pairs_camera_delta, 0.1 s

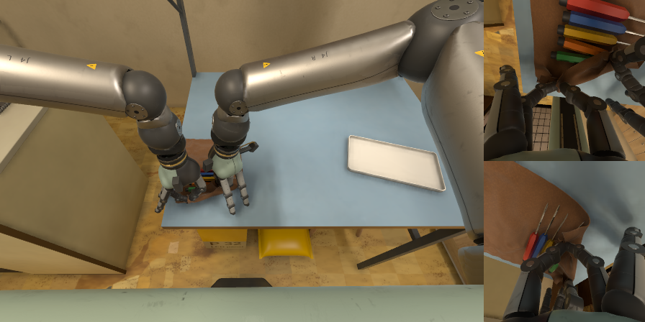R -61 58 624, -17 57 80, 58 72 -39, 0, tips 0 -6 145, 23 94 137, 0 6 148, -23 94 137. L -134 95 581, 8 66 75, 99 -15 3, 0, tips 0 0 143, 23 -84 143, 0 -16 145, -23 -86 142. Base. Camera 574, 0 -57 -82

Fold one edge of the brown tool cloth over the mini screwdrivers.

R: position x=+1 y=+2 z=-1 thumb thumb_x=+0 thumb_y=+15 thumb_z=-8 index index_x=+0 index_y=-6 index_z=+3 middle middle_x=+0 middle_y=-23 middle_z=-12 ring ring_x=+0 ring_y=-7 ring_z=+4 | L: position x=+0 y=+0 z=+0 thumb thumb_x=+0 thumb_y=-22 thumb_z=-15 index index_x=+0 index_y=-5 index_z=-4 middle middle_x=+0 middle_y=+35 middle_z=-20 ring ring_x=+0 ring_y=-3 ring_z=-2 | base forward=+0 left=+0 turn_left=+0.0
